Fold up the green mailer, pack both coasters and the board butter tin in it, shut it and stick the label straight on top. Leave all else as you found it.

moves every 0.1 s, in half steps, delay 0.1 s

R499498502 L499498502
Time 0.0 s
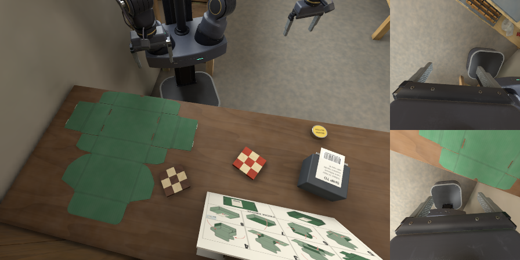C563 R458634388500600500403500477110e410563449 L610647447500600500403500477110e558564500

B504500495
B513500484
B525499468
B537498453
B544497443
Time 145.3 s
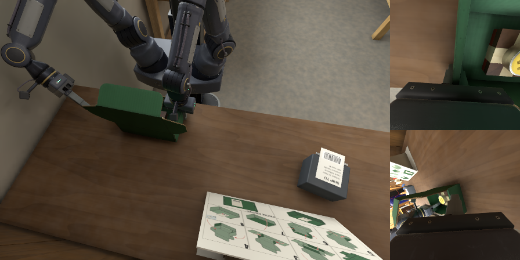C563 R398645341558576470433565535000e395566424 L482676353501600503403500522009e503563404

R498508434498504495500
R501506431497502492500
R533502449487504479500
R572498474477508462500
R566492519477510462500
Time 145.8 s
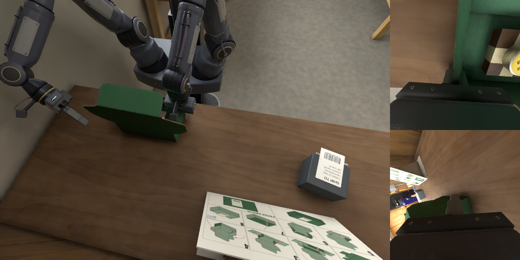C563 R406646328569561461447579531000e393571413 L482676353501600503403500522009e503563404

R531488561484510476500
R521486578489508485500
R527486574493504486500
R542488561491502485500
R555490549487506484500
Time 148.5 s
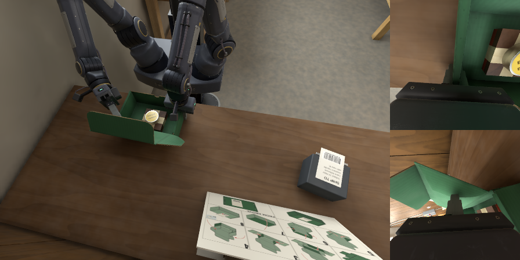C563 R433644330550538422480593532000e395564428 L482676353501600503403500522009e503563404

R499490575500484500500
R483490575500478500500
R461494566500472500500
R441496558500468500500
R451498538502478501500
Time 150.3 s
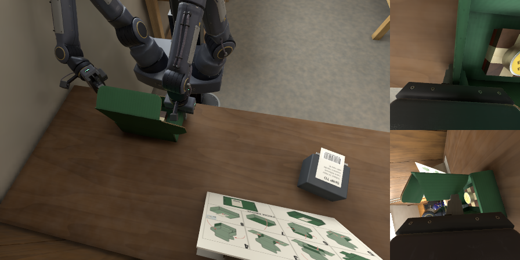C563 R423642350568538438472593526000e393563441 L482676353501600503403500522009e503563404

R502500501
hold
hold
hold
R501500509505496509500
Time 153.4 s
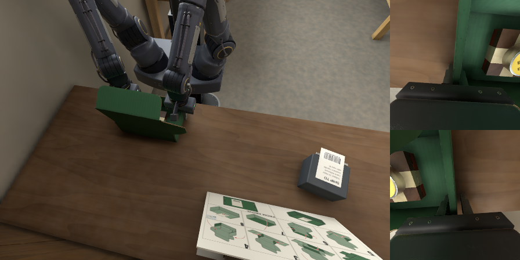C563 R426676368500600500402500521026e403564421 L482676353501600503403500522009e503563404

hold
hold
hold
L500498500
R502504501 L501474503496500500500
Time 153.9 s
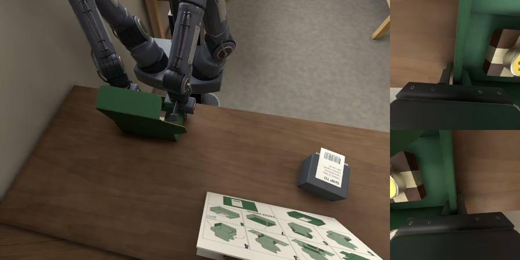C563 R426676368500600500402500521009e403564421 L482676353501600503403500522020e503563404

R500508500 L500434504488500503500
R500512500 L500406506481500505500
R501516498 L500394504481498505500
R501518498 L519414486489496511500
L547452461500494520500
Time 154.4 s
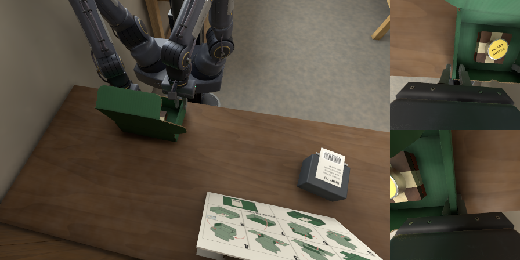C563 R426676368500600500402500521009e403564420 L484654353495599489402497521020e521558418

L563474444508490532500
R500518500501500498500 L564480440510486543500
L555478432512486549500
L537476422512486549500
L517476414514486549500
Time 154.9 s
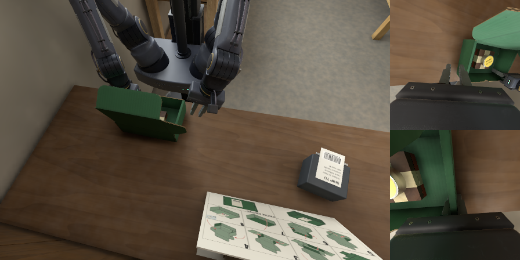C563 R426676368500600500402500521009e403564421 L498647336457590497410458507020e531561408

L502478414512486549500e472528406
L487488418508488538500e473530415
L476502427503492523500
L471512436500494511500
L470514437500494506500
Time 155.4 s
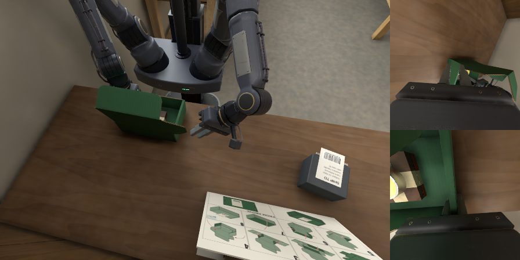C563 R426676368500600499402500521009e403564421 L495646314433574497426433496020e524568386

L453508463499494519500
L426500499496492542500
L441492536494490545500
L489486563496490531500e536476543
L513482577498492521500e537472557
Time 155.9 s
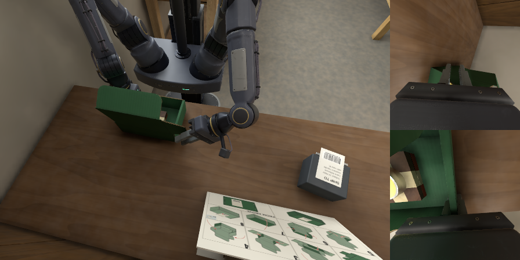C563 R426676368500600500402500521009e403564421 L484645318415551489449414494020e528569386

L510482578500498515500
L495484574499498517500
L474488567497494518500
L454492552498490514500
L440496535499484508500
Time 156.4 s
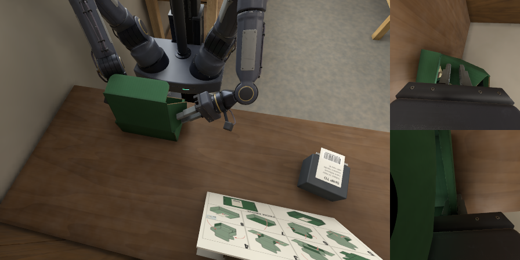C563 R426676368500600499402500521009e403564421 L481642334409538482462408493020e537564399

L431500514499474502500
L432504495500464500500
L436508482503464499500
L444512468503470499500
L455514453501478498500
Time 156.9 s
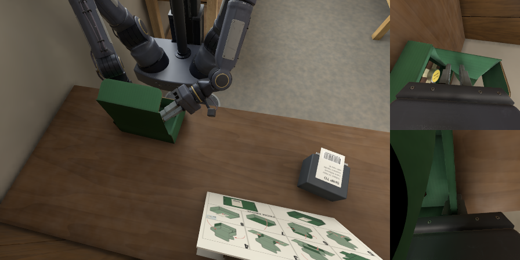C563 R426676368500600499403500523009e403564421 L464643330419537454468407481020e535562403

L463516439501486498500
L473512450500492500500
L489506476
hold
hold
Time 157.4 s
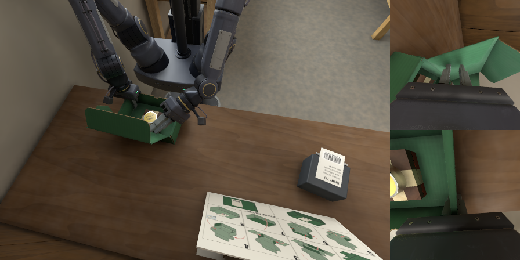C563 R426676368500600500403500523009e403564421 L460645322422537450469407480020e527564396

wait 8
L505494519500502500500
L515488552500506500500
L528484566500514500500
L542484559500522500500
L560488543500528500500
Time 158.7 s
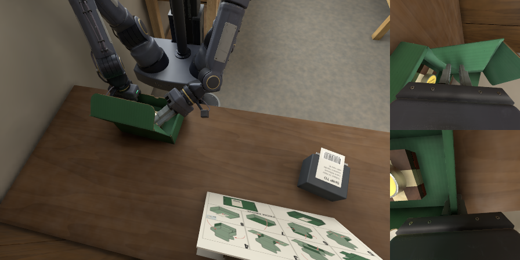C563 R426676368500600500403500523009e403564420 L466642334417537458467407483020e537562405

L577492528500530500500
L565496515500524500500
L530500506
hold
hold
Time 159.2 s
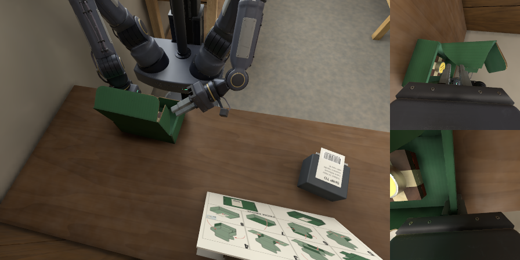C563 R426676368500600499403500523009e403564420 L478641338412537471465407489020e541562407

hold
hold
R500500500500500500500
hold
hold
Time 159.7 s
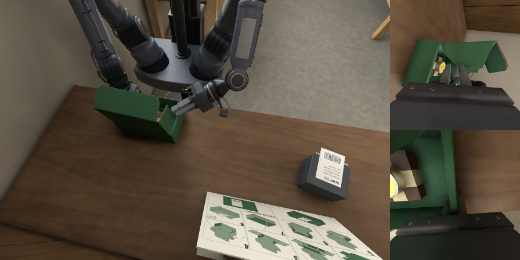C563 R426676368500600499403500523009e403564421 L478641337412537472464407488020e541563407

L501498503
R501500503500500500540 L501500503500500500516
R501500503500500500540 L501500503
R501500503500498500540
R499500502500498500540
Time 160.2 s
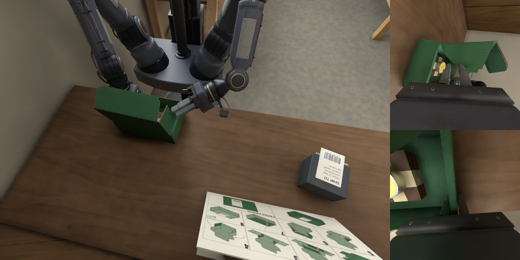C563 R426676368500600500403500523029e403564421 L478641338412537472464407488020e541562407

R499500502500500500529
hold
hold
hold
hold
hold
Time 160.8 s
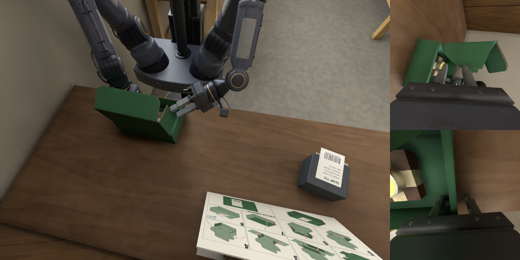C563 R426676368500600500403500523057e403564420 L478641338412537472464407488036e541562407

R499498502
R501482503497498501500 L524488510
R501460503496498500500 L559474520
R503442503493500501500 L588478513500494500500
R502434501493504501500 L602496495500486500500
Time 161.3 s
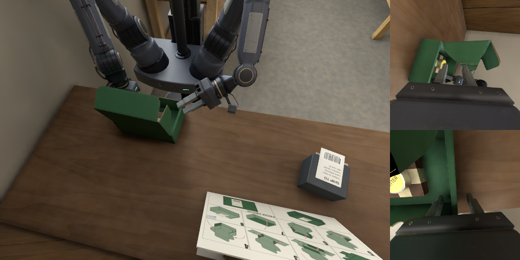C563 R427668368500600497402500522058e401563427 L490638340412537470465407488036e547562414

R500432500493504501500 L607506484500482500500
R500428500493502501500 L610508481500480500500
R506418502494488504500 L607508482500480500500
R514404504498466506500 L607508482499480502500
R521398502500448506500 L607508484497482501500
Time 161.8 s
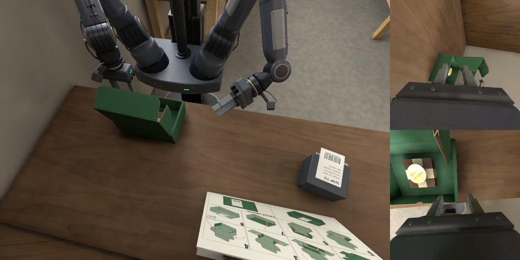C563 R429643368498600491400498507058e398562440 L522640334420536453469407481036e548563414

R523396497501434507500 L607508482498480499500
R530396486501428509500 L607508482500480500500
R537396474501428509500 L607508482500480500500
R542398463501426509500 L610508481500480500500e504518443
R543404455501426509500 L607506482499480502500e508524440
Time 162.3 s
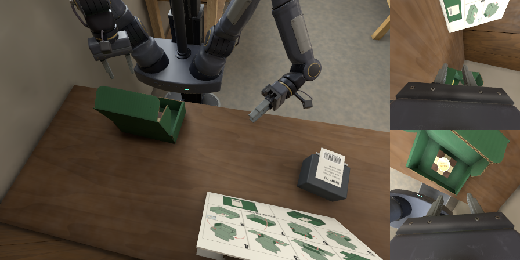C563 R438615361497599489418491443058e400561437 L553643329430536439473407476036e549566402

R536422435501426509500 L607506484497480501500e515528443
R527450411501426509500 L607508484498480499500
R513480393501426509500 L607508482500480500500
R502506388499430508500 L607506482499480502500
R493518388498450506500 L607506482497478501500
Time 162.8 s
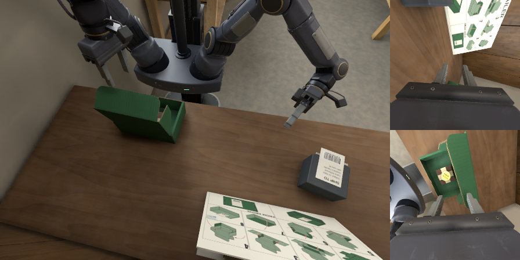C563 R443607335497599487472487405058e410565414 L583645324442535427478406472036e556576388

R485522396 L605506483498480499500
R484518424499496502500 L609506483498480499500e540550467
R493508471 L607506484500480500500e540550471
R495502496 L608504485499478502500e545552480
L607504484497478501500e547552487
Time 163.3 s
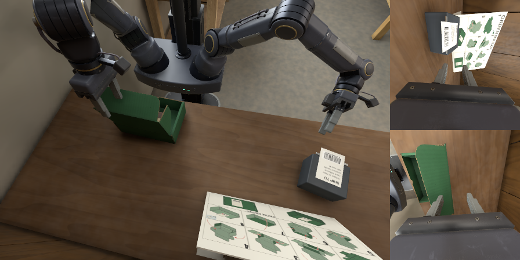C563 R441609323497599487476487404058e415571401 L610647320455535418484406469036e568589380

L573504487498484499500
L528500495
hold
hold
hold
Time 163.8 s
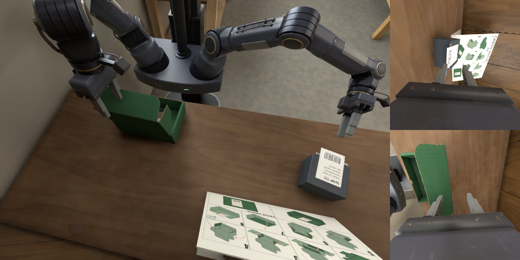C563 R441609322497599487476486404058e414571401 L619648318461534415486406469036e573594380

hold
hold
L497496503
R496498505
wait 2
L497498501
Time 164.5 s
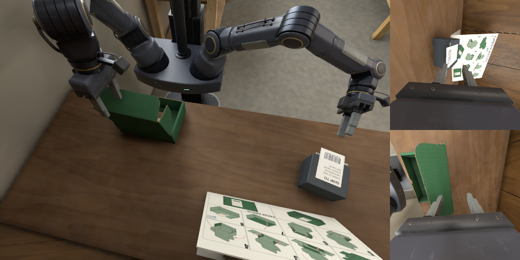C563 R441609323497599487476486404058e414571401 L619648318461534415486406469036e572594380

hold
R498502506501500498500
R501514513508500497500
R504526521514500497500
R506530526517500496500
R508532538519500495500
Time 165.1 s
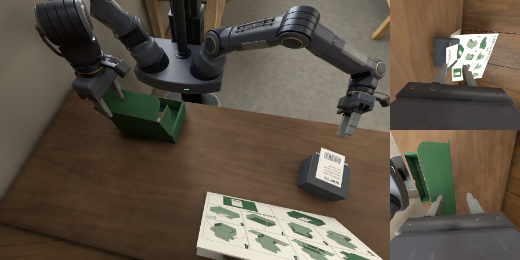C563 R442613326498600494476494403058e413572400 L619648318461534415486406469036e572594380

R512544559527500492500
R516560574532500492500
R516568570532500492500
R512562553527500492500
R504536528517500496500
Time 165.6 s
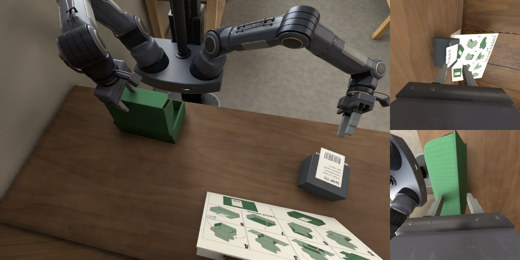C563 R446629342506597523476523406058e409572400 L619648318461534415486406469036e572594380

hold
hold
R497500501498500499486
hold
hold
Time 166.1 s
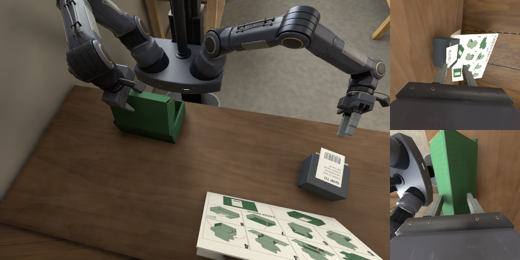C563 R446631343507597525476526406058e409573400 L619648318461534415486406469036e572594380

hold
hold
R498500504499500502497
hold
R503510519483498504500
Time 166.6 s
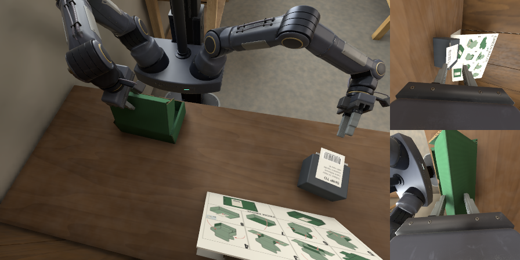C563 R446631343506597525476526406044e409573400 L619648318461534415486406469036e572594380

R510522539459498509500
R510526543456500512500
R505514524476500505500
hold
hold
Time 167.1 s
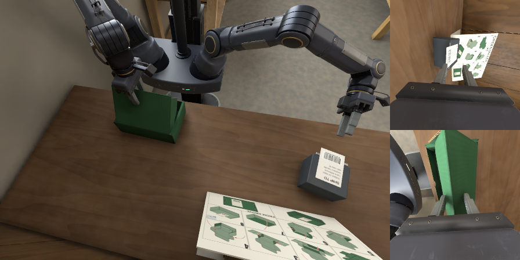C563 R448635350500600500476500403043e406565415 L619647318461534415486406469036e572594380

R499500502500500500500
hold
hold
R503516519478500506500
R508532534459500511500
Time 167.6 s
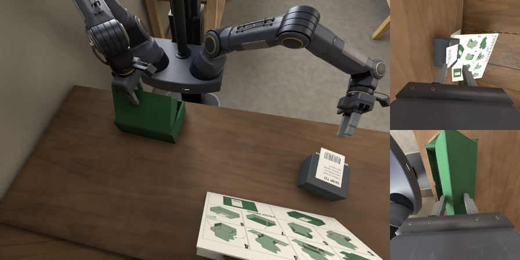C563 R448637351498600494476494403043e406564418 L619648317461535415486406469036e572594380

R507534535457500510500
R503528523464500509500
R501528518468500508500
R501528518469500506500
R501530518468500508500
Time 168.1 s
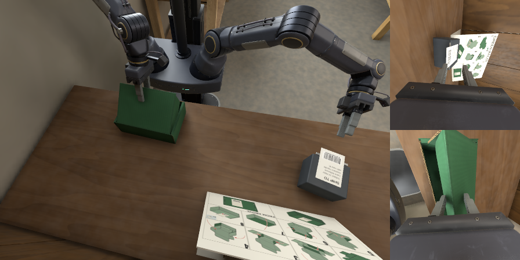C563 R450646357490591460478458412044e404561431 L619648318461534415486406469036e572594380

R500532515468500508500
R501532513471500507500
R500528511478500506500
R502516512507500499500
R500504515539500490500
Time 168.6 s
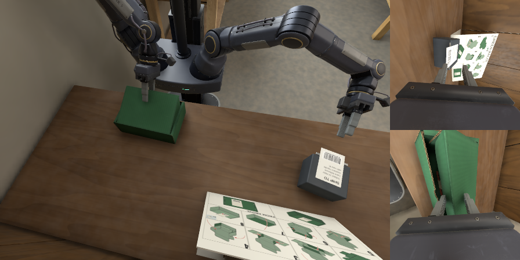C563 R450653360486582444481442421044e407560432 L619648318461534415486406469036e572594379

R502500516556500487500
R502502516558500485500
R503504514556500485500
R503506514554500486500
R503510514547500487500
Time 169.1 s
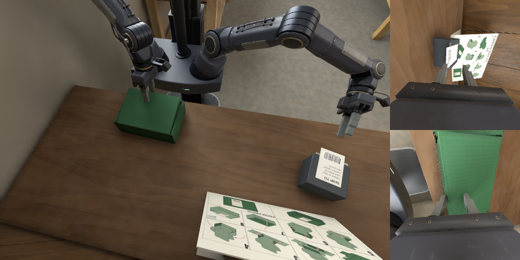C563 R451653363496599487476486404043e405563422 L619648318461534415486406469036e572594380

R502514512534500491500
R501520509522500494500
R500522506510500498500
R498514504
hold
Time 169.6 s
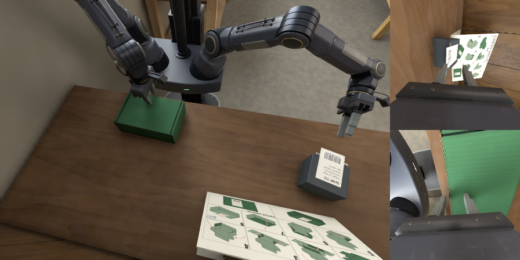C563 R452658365502600509476510403042e405566415 L619648318461534415486406469036e572594380

hold
R498498504
R498480504496500500500
R498458504490500502500
R499448502488500503500
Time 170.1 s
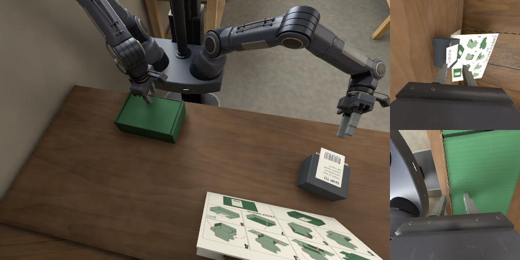C563 R452654365501600506476506403042e405564418 L619648318461534415486406469036e572594380

R499450502488500503500
R497470501493500501500
R497488501496500500500
hold
hold
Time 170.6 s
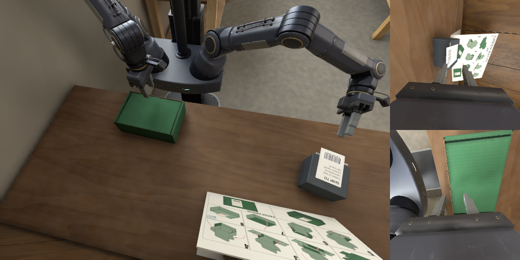C563 R452647365500600499476499403042e404563423 L619648318461534415486406469036e572594380

R458492491500514500460 L493522495
R417486480500528500460 L488544486
R398484474501536498460 L483544473500498500500
R401486478500534500467 L481530464
R401486478500534500500 L481516464
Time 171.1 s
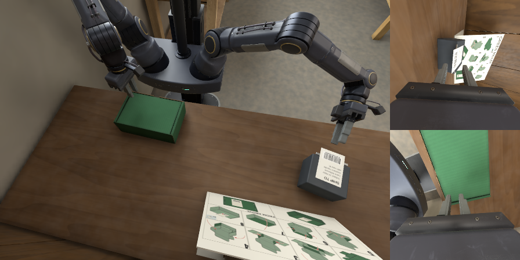C563 R430643359500600500451500413000e399563428 L616657311461534414486406469036e572597376

R401484478500534500500 L483506469
R402484476500534500500 L484498471
R407486478501532503500 L486498472
R444492489501520503500 L491498485
L497498497
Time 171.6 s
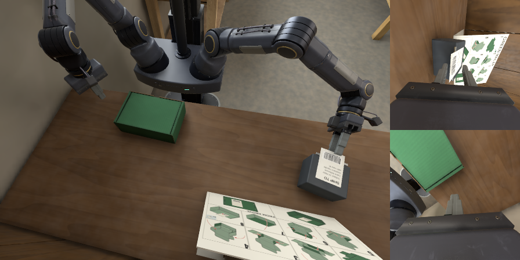C563 R409640354500600501431500428000e396564429 L612657304462535414486406469036e570598374

hold
hold
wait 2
L497498503500500500464
hold
hold
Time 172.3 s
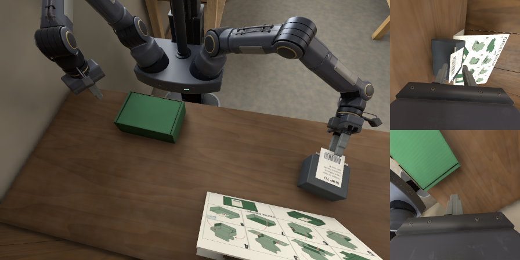C563 R409640354500600500431500428000e396564429 L612658304462535414486406468035e570598374

hold
hold
hold
hold
hold
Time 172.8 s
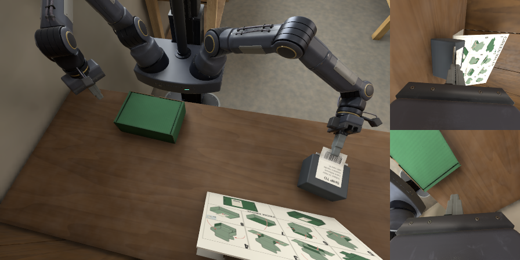C563 R409640354500600500431500428000e396564429 L612657304461534414486406469000e570598374

L499494502
L499486502
L498476499e490492498
L497474497498498499500
L486468503
L467458510499500502500
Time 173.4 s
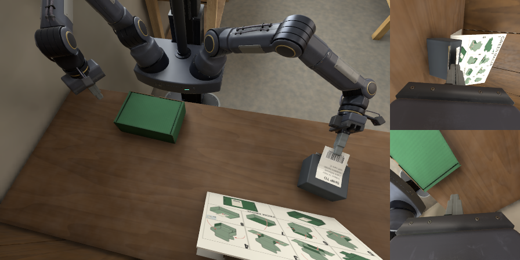C563 R409640354500600500431500428000e396564429 L612653303462534414486406469000e568594374

L444452520502504501500
L422454526502508501500
L404460531502510501500
L394468536504514500500e448436545
L388472535504516500500e450442551
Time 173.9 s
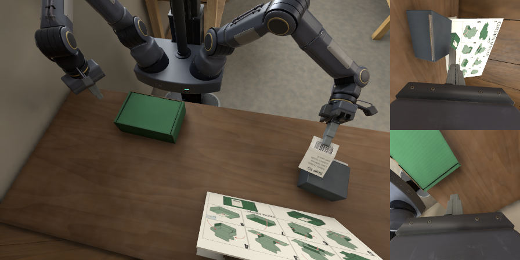C563 R409640354500600500431500428000e396564429 L590641310456535418484406468000e555577385

L386476532504518500500
L386476532504516500500
L385474530504514502500
L386472528504510502500
L385470525503508499500
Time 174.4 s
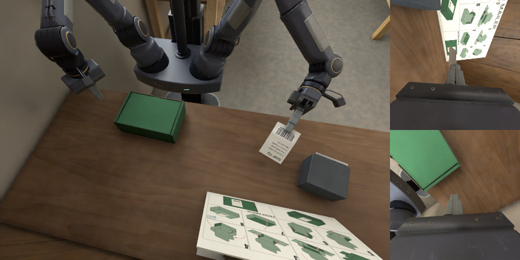C563 R409640354500600500431500428000e396564429 L562635317446538424481407467000e548564407

L388468524
L387464522502500501500
L388462518502496501500
L387460515498492499500
L387460515498490499500
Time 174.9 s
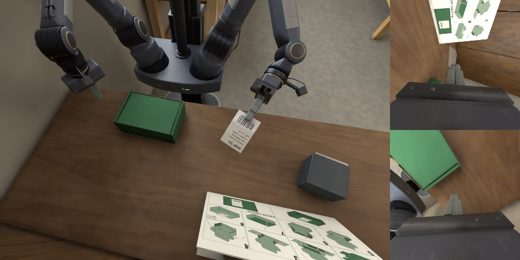C563 R409640354500600500431500428000e396564429 L530626322447538425481408466000e556565436

L386462519498488499500
L389468522497484501500
L391476526496482500500
L391486532496482498500
L394496540498482499500
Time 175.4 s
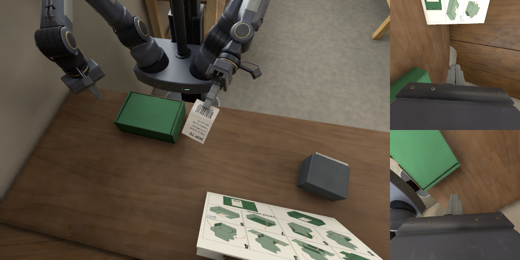C563 R409640354500600500431500428000e396564429 L496618329459537416486407466000e562568438

L397508548496482500500
L398522557496484500500
L396534562496486498500
L401548565498486499500
L402560563498488499500
